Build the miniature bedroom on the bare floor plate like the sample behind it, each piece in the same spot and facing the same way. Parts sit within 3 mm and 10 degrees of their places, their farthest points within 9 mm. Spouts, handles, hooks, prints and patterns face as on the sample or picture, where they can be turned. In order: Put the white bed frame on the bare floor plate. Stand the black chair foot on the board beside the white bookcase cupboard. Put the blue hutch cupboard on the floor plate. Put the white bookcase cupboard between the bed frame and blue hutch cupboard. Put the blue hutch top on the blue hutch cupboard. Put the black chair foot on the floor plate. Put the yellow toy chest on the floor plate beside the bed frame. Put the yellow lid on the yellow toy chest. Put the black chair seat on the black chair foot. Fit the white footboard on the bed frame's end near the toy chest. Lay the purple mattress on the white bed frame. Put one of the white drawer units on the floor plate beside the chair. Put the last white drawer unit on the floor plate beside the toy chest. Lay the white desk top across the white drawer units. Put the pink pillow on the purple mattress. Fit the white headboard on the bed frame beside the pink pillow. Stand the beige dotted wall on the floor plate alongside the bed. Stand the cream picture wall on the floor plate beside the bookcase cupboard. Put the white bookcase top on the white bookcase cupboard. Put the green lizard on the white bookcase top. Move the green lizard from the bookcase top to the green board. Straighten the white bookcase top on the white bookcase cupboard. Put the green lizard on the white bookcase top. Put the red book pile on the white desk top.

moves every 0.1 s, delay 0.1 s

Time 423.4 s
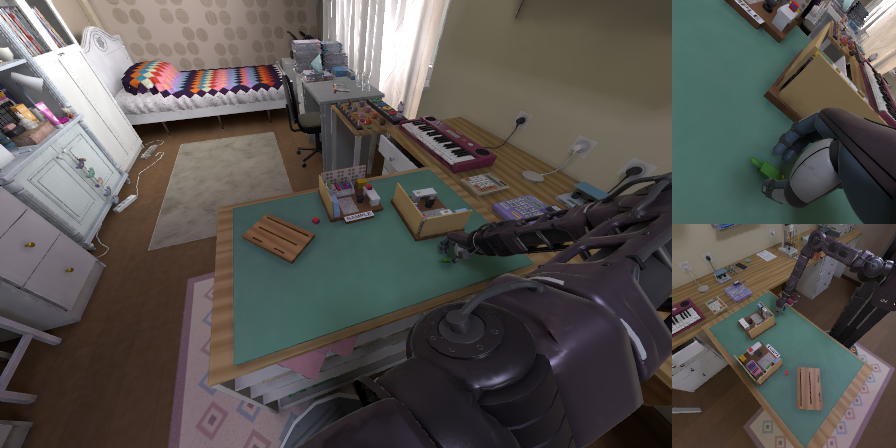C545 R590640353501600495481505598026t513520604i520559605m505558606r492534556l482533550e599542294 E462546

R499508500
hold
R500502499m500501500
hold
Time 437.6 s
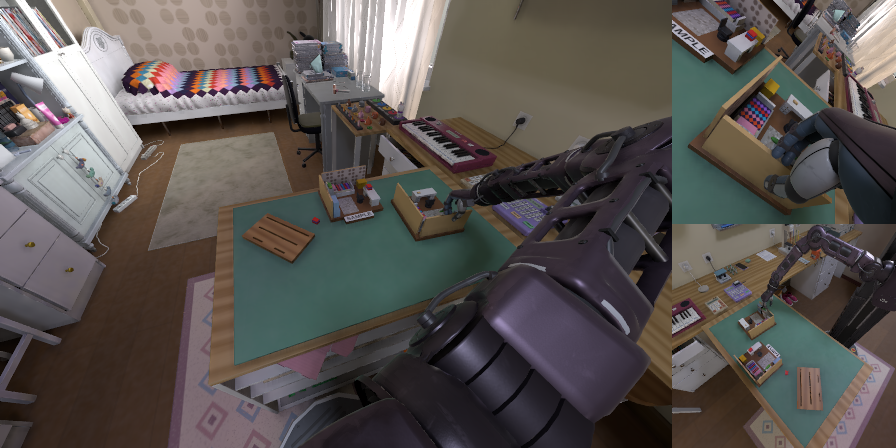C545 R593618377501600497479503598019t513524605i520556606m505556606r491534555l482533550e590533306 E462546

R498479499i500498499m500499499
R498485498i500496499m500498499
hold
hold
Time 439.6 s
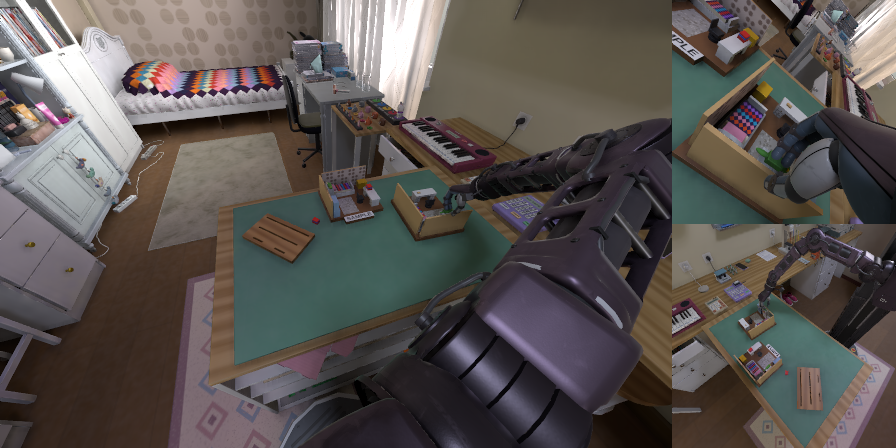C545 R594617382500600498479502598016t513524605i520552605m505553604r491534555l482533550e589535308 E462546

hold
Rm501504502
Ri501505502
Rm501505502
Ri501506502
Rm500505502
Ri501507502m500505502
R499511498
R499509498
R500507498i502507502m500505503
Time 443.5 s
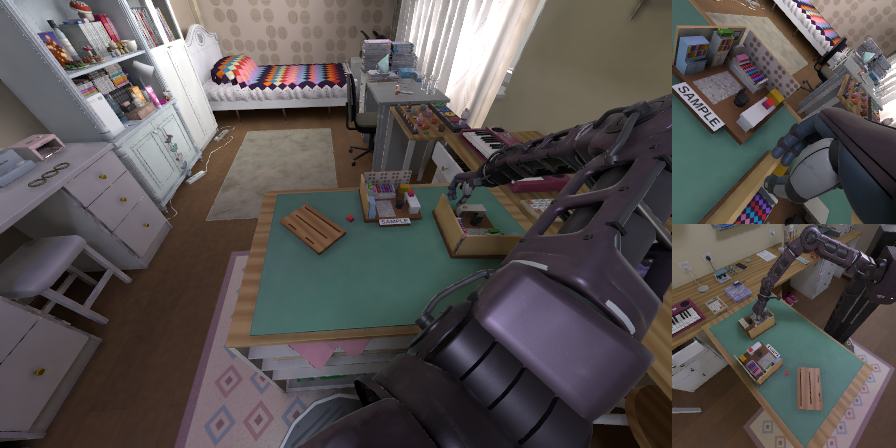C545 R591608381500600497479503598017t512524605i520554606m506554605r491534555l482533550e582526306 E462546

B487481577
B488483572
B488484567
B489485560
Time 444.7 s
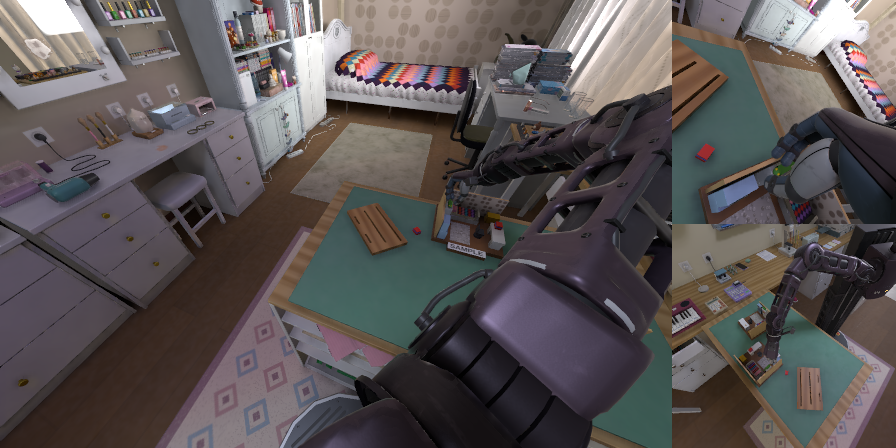C545 R590607381501600497478503598017t512524605i520554606m506554605r491534555l482533550e582525306 E462546

hold
hold
R497500500
Re505509497
Re504511497
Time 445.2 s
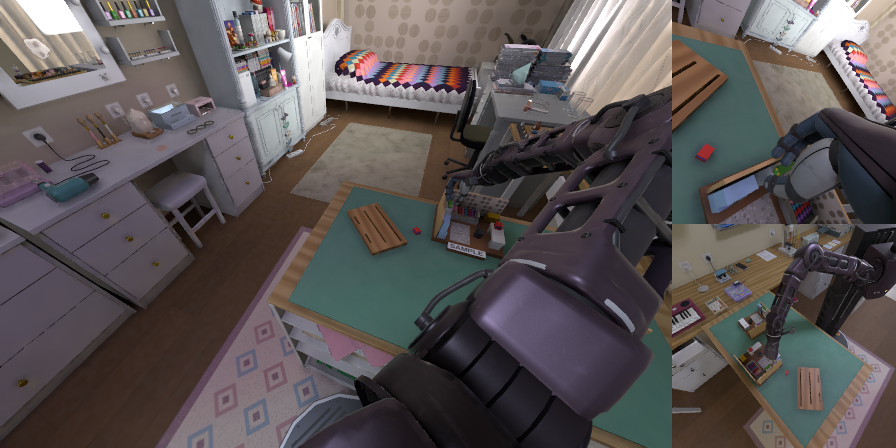C545 R590606381501600497478503598017t512524605i520554606m506554605r491534555l482533550e582525306 E462546

Re503512496
Re503513495
R498499500e503515494
Re503516494
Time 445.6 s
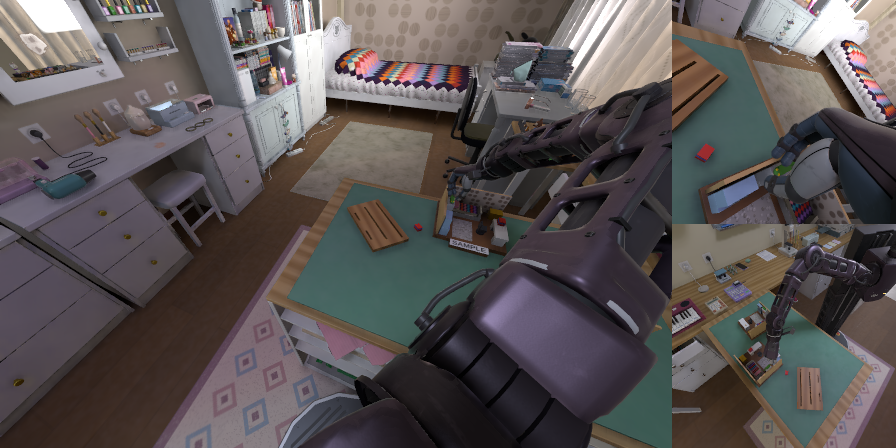C545 R590601381501600497478503598017t512524605i520554606m506554605r491534555l482533550e582521305 E462546

Re502516495
Re502516495
Re503516496
Re504515496
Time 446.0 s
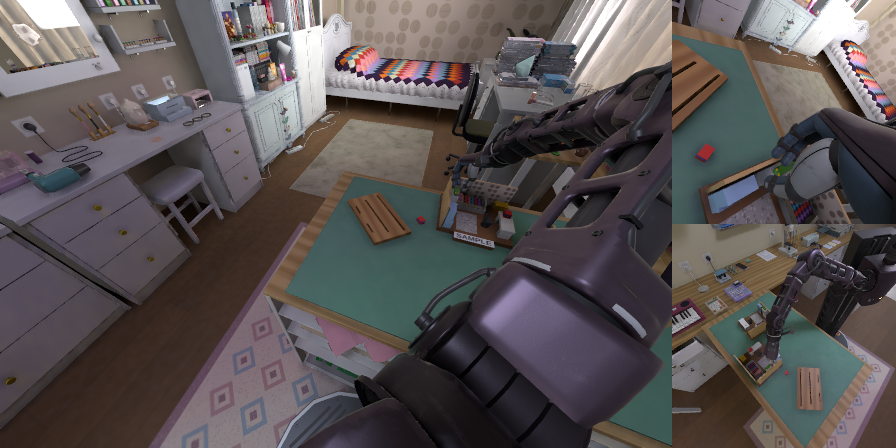C545 R590593381501600497479503598017t512524605i520554606m506554605r491534555l482533550e580516304 E462546

R498501500
Re505512499
hold
hold
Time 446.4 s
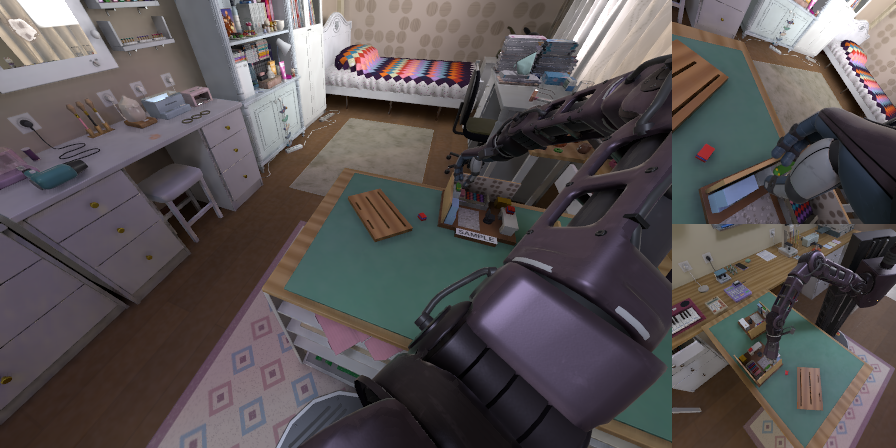C545 R590589381501600497478503598017t512524605i520554606m506554605r491534555l482533550e579514303 E462546

hold
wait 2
Rt500498500i500504500m500498499
Rt500489502i499514502m499489491
Rt500476501i496526501m499482475
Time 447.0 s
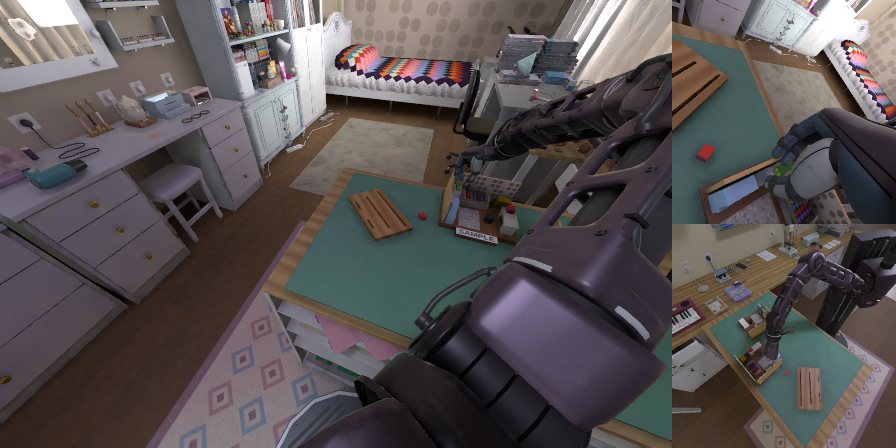C545 R590589381501600497479503598018t512524605i520555606m506554605r491534555l482533550e579514303 E462546

Rt500470499i496529498m499486467
Rt500475497i495521496m501494469
Ri496510497
Rm501500492
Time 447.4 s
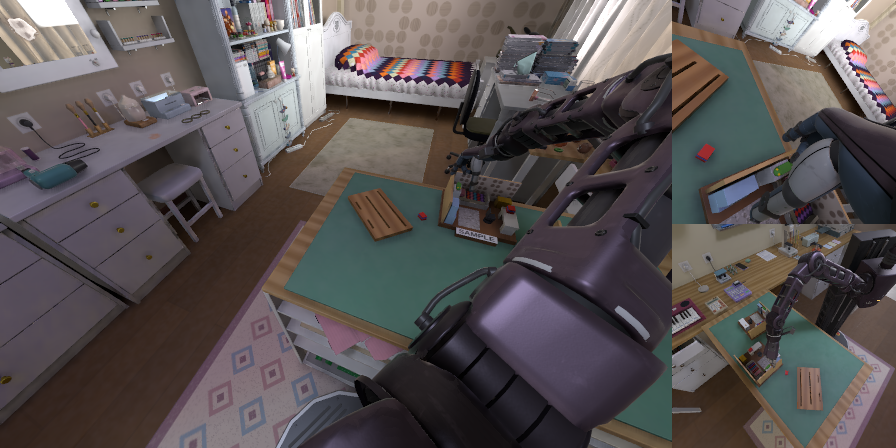C545 R590589381501600497479503598056t512493604i515587605m505536568r491534555l482533550e579514303 E462546

Rm500500497
Rt500505501i499497501m500500498
Rt500516501i499488501
Ri500488501
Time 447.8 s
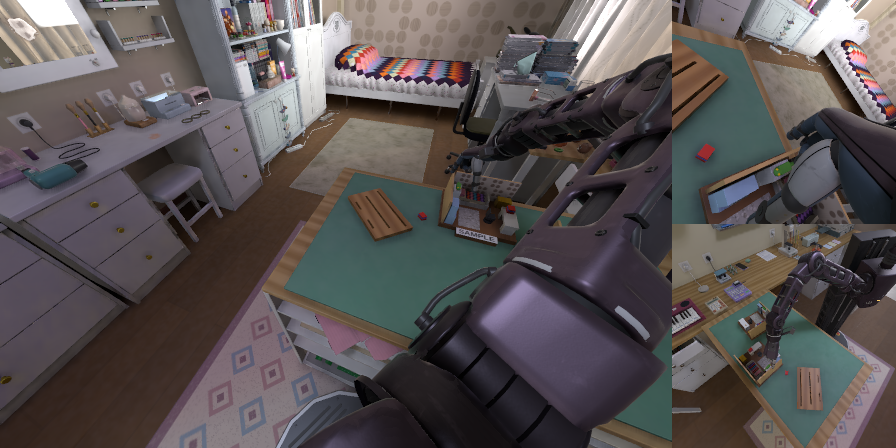C545 R590589381501600497479503598057t512492604i513587605m505537563r491534555l482533550e579514303 E462546

Rt500512500i500488500
Rt500512500i500489500
Rt500512500i500488500
Rt500506500i500489500
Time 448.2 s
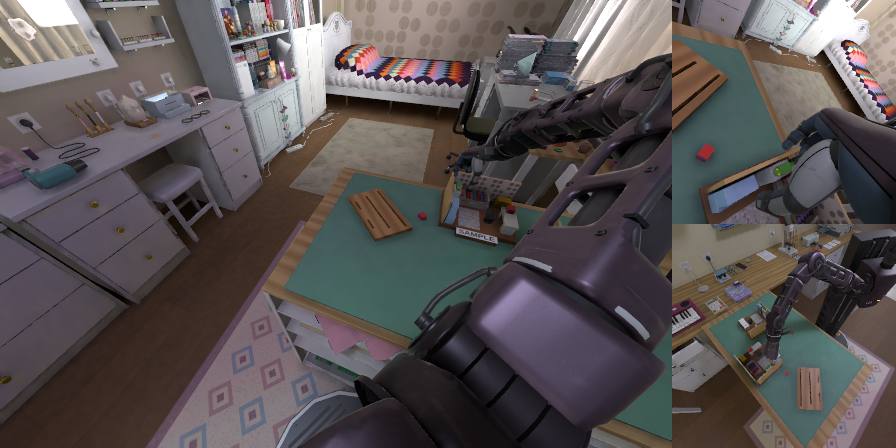C545 R590589381501600497479503598031t512510605i512570605m505537562r491534555l482533550e579514303 E462546

Rt500503500i500495500
Rt500502500i500497500
hold
Rt501504499i501493499
Rt500501500i500499500
R497501500
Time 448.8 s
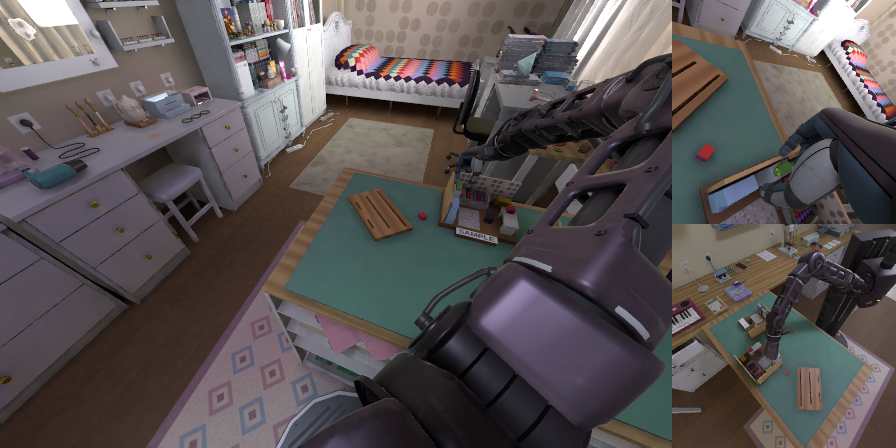C545 R590589381501600497479503598019t513517604i513561605m505537562r491534555l482533550e579514303 E462546

R490505502500499500500
R482511503501498500500
R474518504501497500500
R469523505501497500500
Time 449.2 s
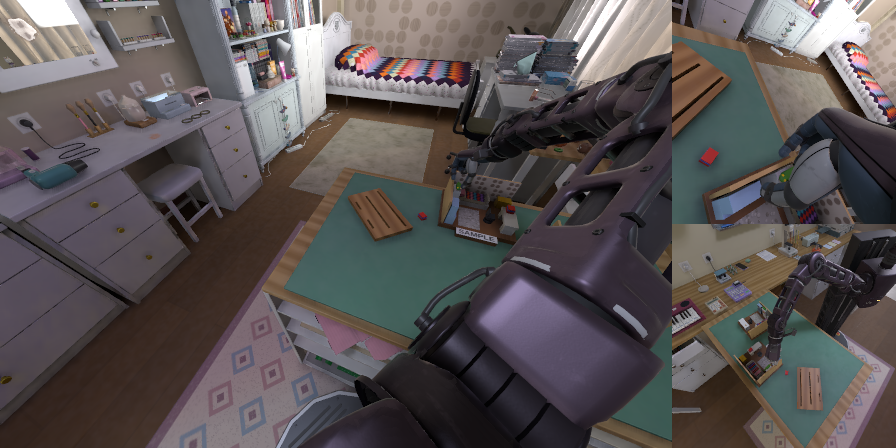C545 R585592382501600498477503597019t513517605i513561605m505537562r491534555l482533550e578515305 E462546

R471530505501497500500
R475536505501496500500
R482538503501496500500
R489537502501497501500
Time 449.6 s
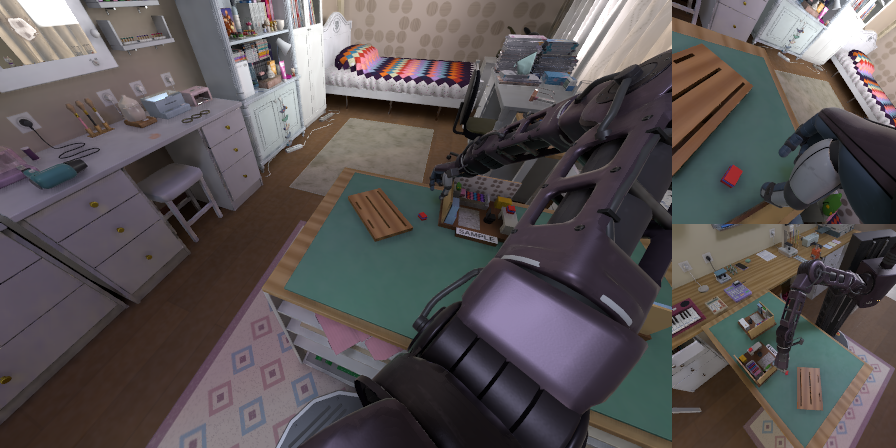C545 R575606384500600498471502596019t513517605i513561605m505537562r491534555l482533550e578523311 E462546

R494532501501498501500
R496525501501499500500
R497515501
R498505501
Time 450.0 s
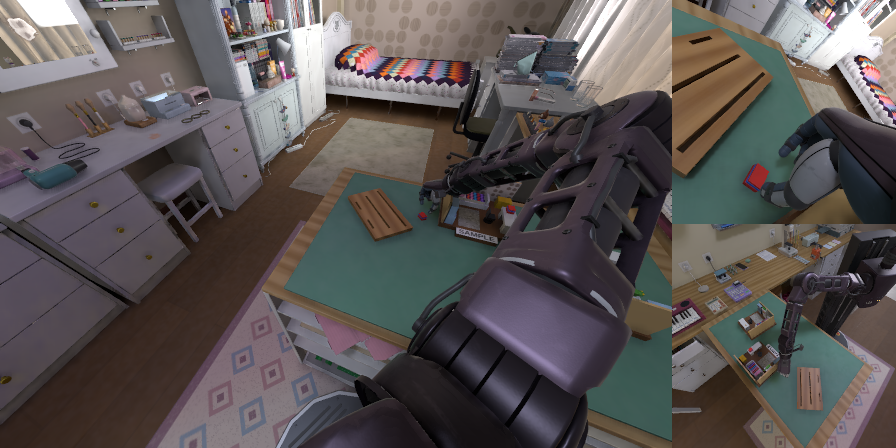C545 R573617384499600499469500595019t513517605i513561605m505537562r491534555l482533550e580530312 E462546

hold
hold
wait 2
R498501502
R498501503
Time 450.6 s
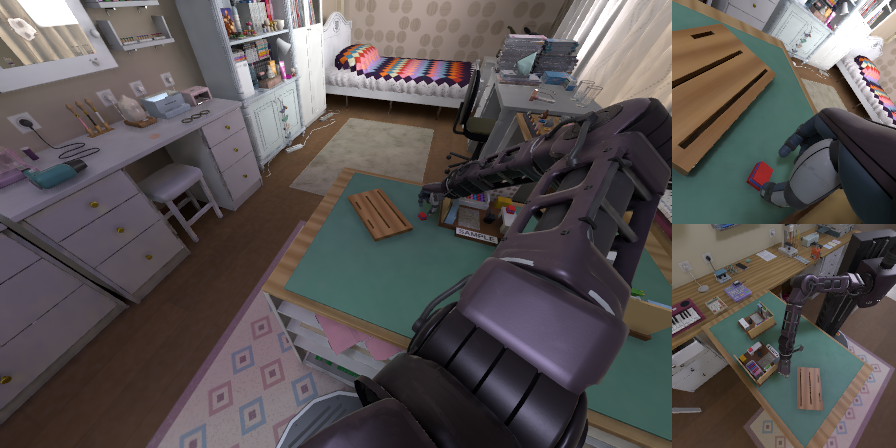C545 R573618384500600500469500595019t513517605i513561605m505537562r491534555l482533550e580531312 E462546

hold
hold
R497507499500499500500
R496514497
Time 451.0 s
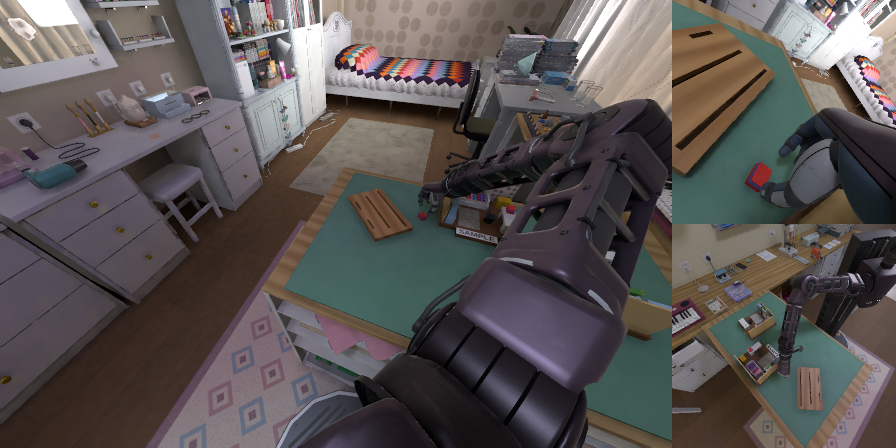C545 R573618385500600500469500595019t513517605i513561605m505537562r491534555l482533550e580532313 E462546

R497516498
R497513500500500499500
R497508501
hold
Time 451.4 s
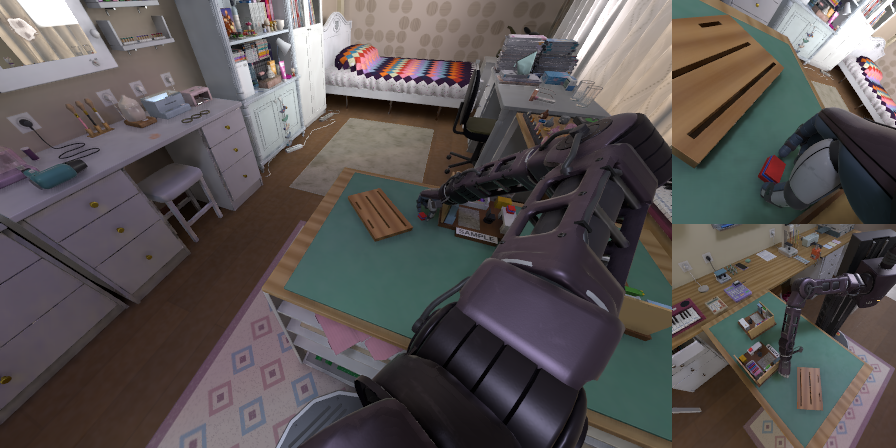C545 R572624383500600500467500595019t513517605i513561605m505537562r491534555l482533550e581536313 E462546

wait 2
Rt500505500i500495500
hold
Rt500505500i500495500
Rt500505500i500494500
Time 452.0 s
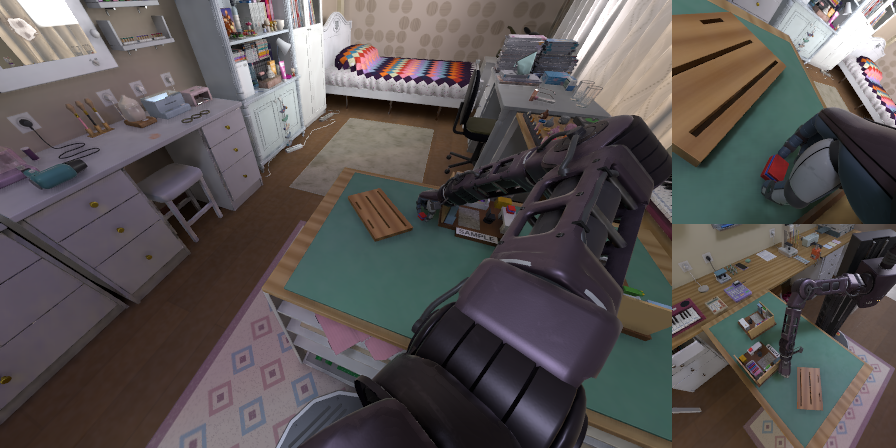C545 R572625383500600500467500595014t513521605i513557605m505537562r491534555l482533550e581536313 E462546

Rt500505500i500495500
Rt500501499i500498499
Rt500506498i501493498m500500499
Rt501511496i502489496m500500497r500500497l501500498
Rt501514496i502487496
